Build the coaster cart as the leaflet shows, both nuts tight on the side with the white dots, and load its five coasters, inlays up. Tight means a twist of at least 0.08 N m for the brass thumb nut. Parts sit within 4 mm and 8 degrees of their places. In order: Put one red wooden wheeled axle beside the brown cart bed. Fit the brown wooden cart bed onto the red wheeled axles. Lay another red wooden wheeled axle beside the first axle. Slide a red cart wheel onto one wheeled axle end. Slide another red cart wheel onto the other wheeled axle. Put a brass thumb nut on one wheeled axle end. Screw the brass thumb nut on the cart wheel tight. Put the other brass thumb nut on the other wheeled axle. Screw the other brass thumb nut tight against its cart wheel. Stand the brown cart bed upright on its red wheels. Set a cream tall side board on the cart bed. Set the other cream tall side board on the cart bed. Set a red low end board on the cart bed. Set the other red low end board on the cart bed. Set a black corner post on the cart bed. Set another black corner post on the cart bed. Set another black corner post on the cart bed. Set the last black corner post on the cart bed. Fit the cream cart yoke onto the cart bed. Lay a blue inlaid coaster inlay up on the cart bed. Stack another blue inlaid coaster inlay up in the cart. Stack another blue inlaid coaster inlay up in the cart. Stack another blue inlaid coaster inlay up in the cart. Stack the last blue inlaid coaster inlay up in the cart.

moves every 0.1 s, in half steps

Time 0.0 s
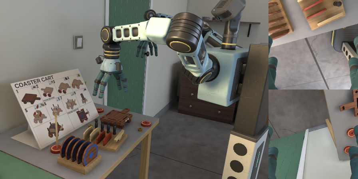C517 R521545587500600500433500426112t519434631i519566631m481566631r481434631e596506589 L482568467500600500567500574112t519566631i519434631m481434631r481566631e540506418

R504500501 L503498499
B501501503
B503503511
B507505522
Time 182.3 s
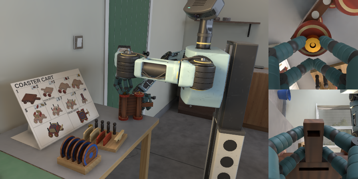C517 R525615562523500403500400500019t518483630i519518631m481518631r481483630e562557626 L489592544501600501577500436014t519515630i519484630m481495627r481506627e498541467

R503500499500500500500 L494508498499526502500
hold
Rt500525487i500460473
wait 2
L496502495
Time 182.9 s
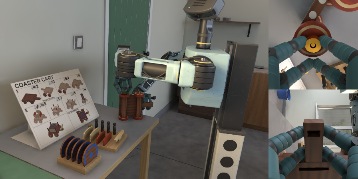C517 R525615562523500403500400500019t518483630i519518630m481518631r481483630e562557626 L489592545501600501572500431014t520515630i519484630m481495627r481506627e498541468

L496498495t499486494i501522490m500513493r500487493
L496496495t500495499i500508498m500504498r500495498
R503500499 Lt500501500i500499500m500499500r500501500
L499498494499500502500t500503500i500497500m500497500r500503500
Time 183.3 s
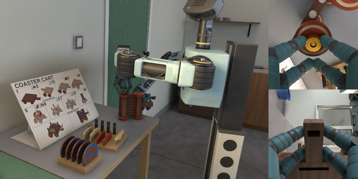C517 R525615562523500403500400500019t518483630i519518630m481518631r481483630e562557626 L489592544500600501572500431017t520516631i519483630m481494627r481507627e498540468

Lt500504500i500495500m500495500r500505500
Lt499506500i500492500m500488502r500511502
Lt499507500i500494500m500487503r500512503
L503498499t499505500i500498500m500489503r500511503
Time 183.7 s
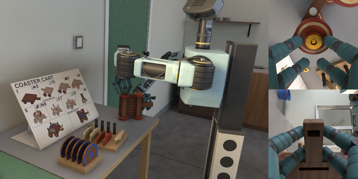C517 R525615562523500403500400500019t518483630i519518630m481518631r481483630e562557626 L488592544500600500572500431030t519523631i519476630m481484629r481516629e498540468

L504498498500494500500t499501500m500493502r500507502
L508498496500462500500m500496501r500504501
L513498492500430500500i500500501r500503501
L510498492500436500500i500500501
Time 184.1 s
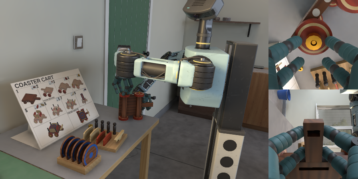C517 R525615562523500403500400500019t518483630i519518630m481518631r481483630e562557626 L489592544500600500584500445031t518524631i519476631m481478631r481522631e498540468

L506498494500462500500m500499500
hold
L502498497
hold
Lt500495501i500506500m500505501r500495500
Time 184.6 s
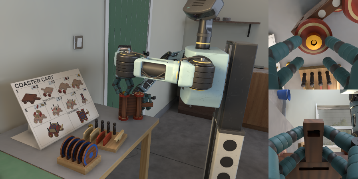C517 R525615562523500403500400500019t518483630i519518630m481518631r481483630e562557626 L490592543500600500592500460032t518524631i519476631m481477631r481523631e498540467

L502500497t500490501m500509501
L502502494m500505500r500495500
L502506494502504501500i500506500m500506500r500495500
L499508494502510501500t500500499i500501500r500495500
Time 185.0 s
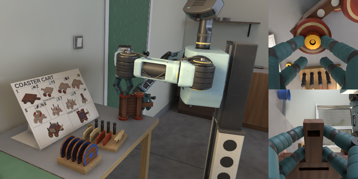C517 R525615562523500403500400500019t518483630i519518630m481518631r481483630e562557626 L490592543500600500591500459019t518516632i519481632m481484631r481518631e498540467

L493510496500530500500t500494497i500508497m500508497r500493497
L491510499500552500500t500485494i500520491m500519491r500483492
L491508503497570501500t500478491i500529485m500527485r500475486
L489508505499574502500t500477489i500532483m500524485r500476486
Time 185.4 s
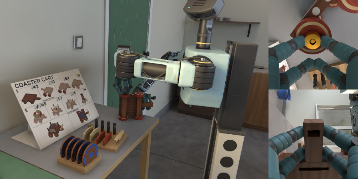C517 R525615562523500403500400500019t518483630i519518630m481518630r481483630e562557626 L489592543500600501578500438017t519515631i519482631m481496627r481507627e498540467

L492508504499554502500t499478490m500519488r500481489
L497508501499530502500t499480491i500530485m500517489r500482490
Lr500483490
Li500529486m500516490r500484491
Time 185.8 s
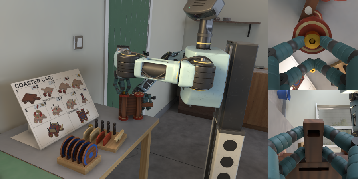C517 R525615562523500403500400500019t518483630i519518630m481518631r481483630e562557626 L488592544500600501562500421016t519515630i519483630m481496627r481507627e498540468

Lt499481492
Lt499478490i501533482m500520487r500480488
Lt499473485i501540474m500527480r500473481
L500508500500506500500t499472485i501541473m500528479r500472480
L498508503500530500500t499472484i501541472
L497506505499552502500r500472479
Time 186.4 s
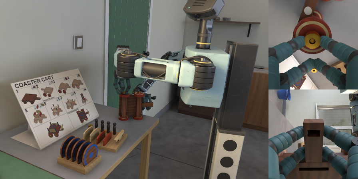C517 R525615562523500403500400500019t518483630i519518630m481518630r481483630e562557626 L488592544500600501558501418015t519514630i519483630m481497627r481506627e498541468

L498506506499550502500i501541472
Li501541473
Li501541473
hold
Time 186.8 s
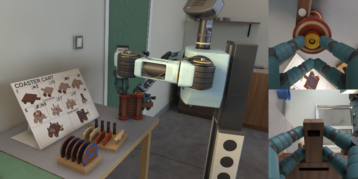C517 R525615562523500403500400500019t518483630i519518630m481518630r481483630e562557626 L487592545500600501540501408015t519514630i519483630m481497627r481506627e499540469

hold
L504502498t499474486i501539475m500525481r500474482
L506498499t499481492i501529485m500518488r500481489
Rt500525488m500460473 L506496499t500493498i500511497m500507497r500493497
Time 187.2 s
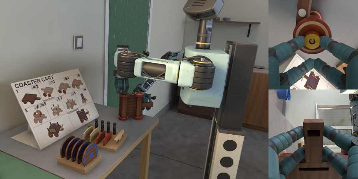C517 R525615562523500403500400500019t518483630i519518630m481518631r481483630e562557626 L487592545500600501539501408016t519514630i519483630m481497627r481507627e499540469

R501498498 L504494498t500501500i500499500m500499500r500501500
L504492498t500503500i500497500m500497500r500503500
L502486497t500500499i500501499m500500499r500500499
L502466497t500501499i500500499m500499499r500501499
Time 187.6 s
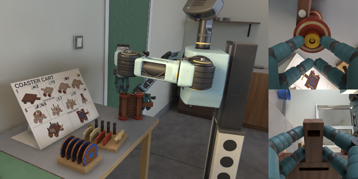C517 R525615562523500403500400500019t518483630i519518630m481518630r481483630e562557626 L487591545500600500539500408020t519517630i519480631m481494627r481509627e499540469

L501450496t500507500i500493500m500488502r500509501
L494452491500490500500m500485503r500512503
L488466485500480500500t500506501i500496500m500485503r500512503
L483484482500468500500t500503501m500490503r500509503
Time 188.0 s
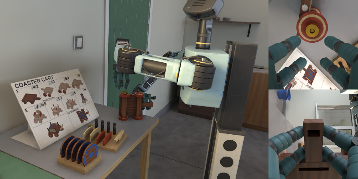C517 R525615562523500403500400500019t518483630i519518630m481518630r481483630e562557626 L486584544500600501545501411033t519524631i519475631m481480630r481520630e499536469

L483496479500460500500m500494502
L483502479500454500500m500496501r500504501
L483506479500452500500
L482508481500452500500i500500501
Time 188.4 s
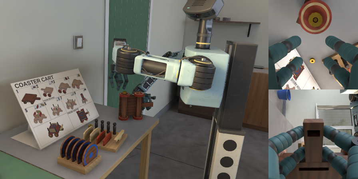C517 R525615562523500403500400500019t518483630i519518630m481518630r481483630e562557626 L483584541500600501568500426033t519525631i519475630m481476631r481524631e498536466

L482510481500452500500
L482510481500452500500
L481510478500452500500
L481510478500452500500
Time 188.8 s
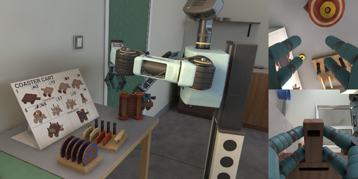C517 R525615562523500403500400500019t518483630i519518630m481518630r481483630e562557626 L479586538500600500586500449034t519525631i519475631m481475631r481525631e497537464

L481512478500452500500
L480514479500452500500
L480514479500454500500
L482514481500454500500
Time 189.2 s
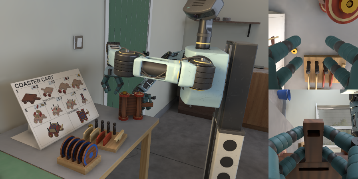C517 R525615562523500403500400500019t518483630i519518630m481518630r481483630e562557626 L475588535500600500597500475034t519525631i519475631m481475631r481525631e497538461

L483514479499454502500
L483514479499452502500
L483514479500452500500
L483514479500452500500
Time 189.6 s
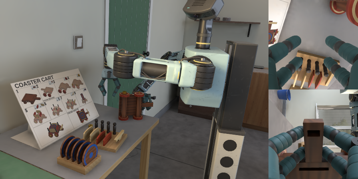C517 R525615562523500403500400500019t518483630i519518630m481518630r481483630e562557626 L472591532500600500600500500034t519525631i519475631m481475631r481525631e496539459

L482516481502452501500
L480516479502452501500
L482518481500452500500
L483518479500452500500
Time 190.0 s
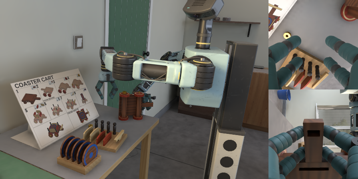C517 R525615562523500403500400500019t518483630i519518630m481518630r481483630e562557626 L468594529500600500595500532034t519525631i519475631m481475631r481525631e496541457

L484518480500452500500t500501500m500499500r500501500
L484516480499454502500
L483518482500454500500
L483518482500452500500
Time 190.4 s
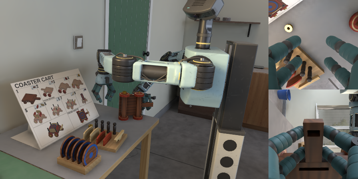C517 R525615562523500403500400500019t518483630i519518630m481518630r481483630e562557626 L465597526500600500582500558034t519526631i519475631m481474631r481526631e496542455

L483520482500452500500
L483520482499452502500
L483520482499452502500
L485520483502452501500
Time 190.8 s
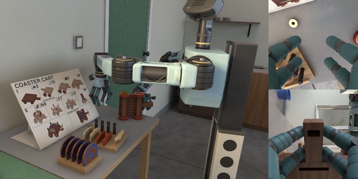C517 R525615562523500403500400500019t518483630i519518630m481518630r481483630e562557626 L462601523500600499562500579034t519526631i519475631m481474631r481526631e495544454

L485522483502452501500i500499500
L488522482502454501500
L488524485500454500500
L488524485500454500500
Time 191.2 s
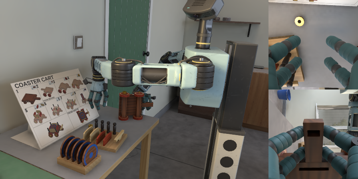C517 R525615562523500403500400500019t518483630i519518630m481518630r481483630e562557626 L460605521500600500540500592035t519526631i519474631m481474631r481526631e495546452

L488524485500452500500
L490524486500452500500
L490526486499452502500
L491526489499452502500
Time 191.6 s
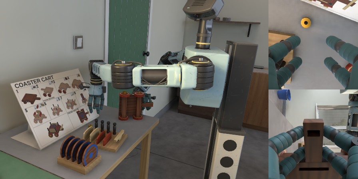C517 R525615562523500403500400500019t518483630i519518630m481518630r481483630e562557626 L458609519500600500512500599035t519526631i519474631m481474631r481526631e495548452

L492528490500452500500
L496528492502452501500
L496526492502456501500
L499518494500470500500
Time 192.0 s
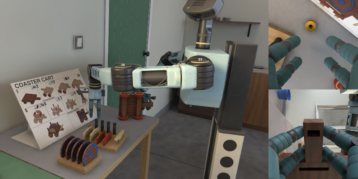C517 R525615562523500403500400500019t518483630i519518630m481518630r481483630e562557626 L456614517500600500484500599035t519526631i519474631m481474631r481526631e496550452

L501508496500484500500
hold
Rt500524489r500539473
hold
L502500497
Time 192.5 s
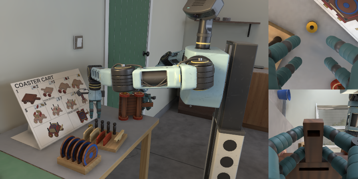C517 R525615562523500403500400500019t518483630i519518630m481518630r481483630e562557626 L456615517500600500477500597035t519526631i519474631m481474631r481526631e496551452

L501512496500492500500
L501522496500484500500
L499520497
hold
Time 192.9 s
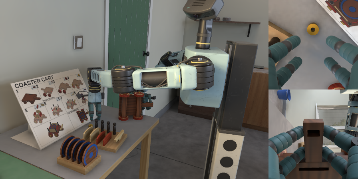C517 R525615562523500403500400500019t518483630i519518630m481518630r481483630e562557626 L456618517500600500471500596035t519526631i519474631m481474631r481526631e496552453

hold
L504500498
hold
hold
L501522496
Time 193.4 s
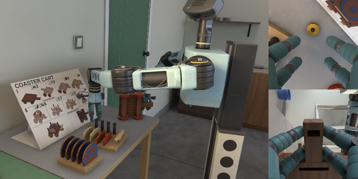C517 R525615562523500403500400500019t518483630i519518630m481518630r481483630e562557626 L456619517500600500470500595035t519526631i519474631m481474631r481526631e496552453

L499546494
L501560496
L501556496
L502540497
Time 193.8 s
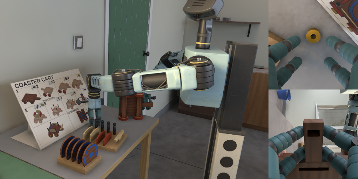C517 R525615562523500403500400500019t518483630i519518630m481518630r481483630e562557626 L456626517501600500470501595035t519526631i519474631m481474631r481526631e497556454

hold
L504508498
hold
hold
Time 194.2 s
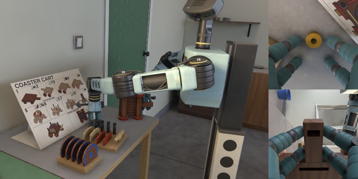C517 R525615562523500403500400500019t518483630i519518630m481518630r481483630e562557626 L456630517500600500470500595035t519526631i519474631m481474631r481526631e497558454

L501500498500498500500t500494500i500507500m500506500r500494500
Lt500488500i500512500m500512500r500488500
Lt500493500i500507500m500506500r500494500
Lt500493498i500512497m500511497r500490497
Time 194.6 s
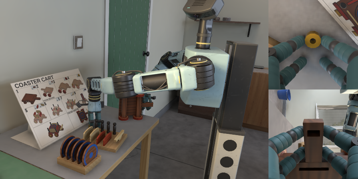C517 R525615562523500403500400500019t518483630i519518630m481518630r481483630e562557626 L456630517500600499469501595020t519518631i519481632m481482631r481518631e497558455

Lt500488495i500520492m500519492r500482493
Lt500484493i500526488m500524489r500477489
Li500524489m500518492r500482492
Lt500485494i500525489
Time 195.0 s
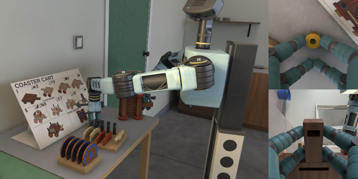C517 R525615562523500403500400500019t518483630i519518630m481518630r481483630e562557626 L455630517500600499469501595016t519516630i519483631m481495627r481506627e497558455

L502496497
L504482498
L504460501
L514434507502494501500
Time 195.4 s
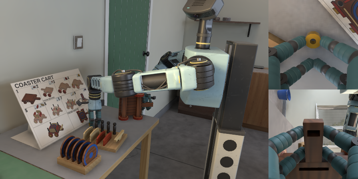C517 R525615562523500403500400500019t518483630i519518630m481518630r481483630e562557626 L456626517500600500469500595016t519516630i519483631m481495627r481506627e497556454

L524412514500484500500
L535398523500474500500
L543388529500468500500
L550384536500464500500
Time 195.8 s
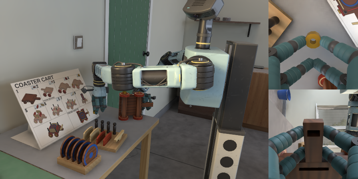C517 R525615562523500403500400500019t518483630i519518630m481518630r481483630e562557626 L462609521499600500455500589016t519516630i519483631m481495627r481506627e496549452

L555386539498462499500
L562388544499462497500
L567394547499462497500
L572398550501462498500
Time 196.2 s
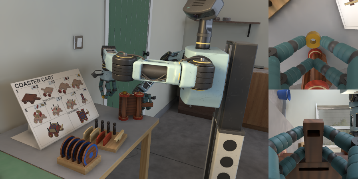C517 R525615562523500403500400500019t518483630i519518630m481518630r481483630e562557626 L472590529500600500436500577016t519516630i519483631m481495627r481506627e496541455

L577404554500462500500
L583414560500462500500
L588424563498462499500
L594440568499462497500
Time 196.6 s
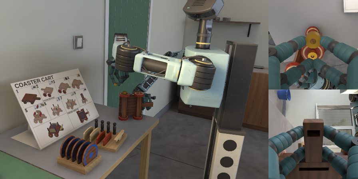C517 R525615562523500403500400500019t518483630i519518630m481518630r481483630e562557626 L484577539499600500422500563016t519516630i519483631m481495627r481506627e498533464

L599456571501460498500
L603482573501460498500
L602506575500460500500
L596534569500460500500
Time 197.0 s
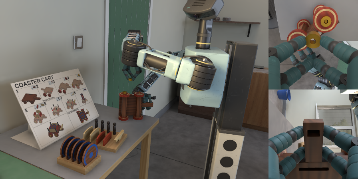C517 R525615562523500403500400500019t518483630i519518630m481518630r481483630e562557626 L503573553500600499408500539016t519516630i519483631m481495627r481506627e503530476

L585554559500460500500
L565562543503468499500
L542558528503478499500
L521538512
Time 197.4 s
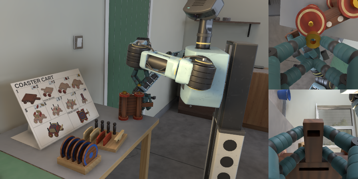C517 R525615562523500403500400500019t518483630i519518630m481518630r481483630e562557626 L513583561500600499402500522016t519516630i519483631m481495627r481506627e507533485

L511518502
hold
hold
hold
L497510483498500499500e493514493
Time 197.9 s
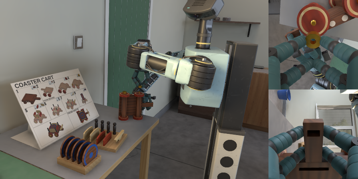C517 R525615562523500403500400500019t518483630i519518630m481518630r481483630e562557626 L514585562500600500402500521016t519516630i519483631m481495627r481506627e507535485

L494522472497500498500
L493528471
L496524481
L499520490
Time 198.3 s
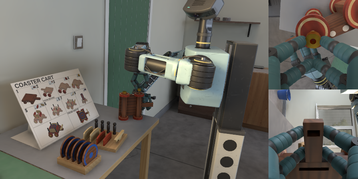C517 R525615562523500403500400500019t518483630i519518630m481518630r481483630e562557626 L513589558501600499402501521016t519516630i519483631m481495627r481506627e505538482

L502514494497500501500
L502508497t500486495i500525488
hold
hold
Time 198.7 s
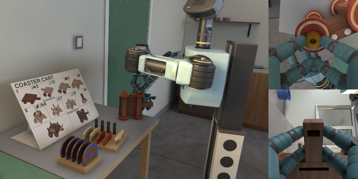C517 R525615562523500403500400500019t518483630i519518630m481518630r481483630e562557626 L513591557501600497402502521016t519516630i519484631m481495627r481506627e505538483

L509500494502548501500
L516502491502596501500
L519502486500632500500
L517502482500642500500
